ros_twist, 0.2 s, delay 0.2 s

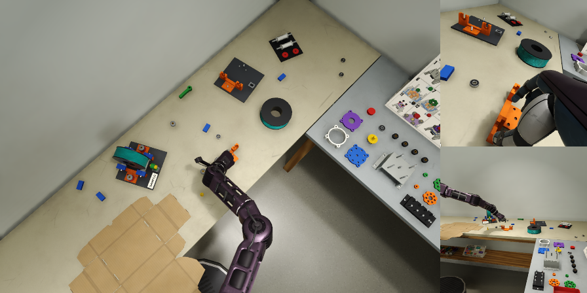R 552 -462 87, 30 7 -95, 22 -98 0, 32, tips 13 9 104, 13 70 105, 5 37 62, -9 34 56, -18 33 50. Base. Camera 266 -309 1305, 26 -14 -96, -49 -87 -1

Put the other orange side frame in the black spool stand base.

twist: {linear: {x: 0.001, y: -0.002, z: -0.096}, angular: {x: 0.00, y: 0.00, z: 0.00}}
gripper: {position: 0.032}
thumb: {thumb_x: 0.000, thumb_y: 0.000, thumb_z: 0.000}
index: {index_x: 0.000, index_y: 0.000, index_z: 0.000}
middle: {middle_x: 0.000, middle_y: 0.000, middle_z: 0.000}
ring: {ring_x: 0.000, ring_y: 0.000, ring_z: 0.000}
little: {little_x: 0.000, little_y: 0.000, little_z: 0.000}
cmd_vel: {linear: {x: 0.000, y: 0.000}, angular: {z: 0.00}}
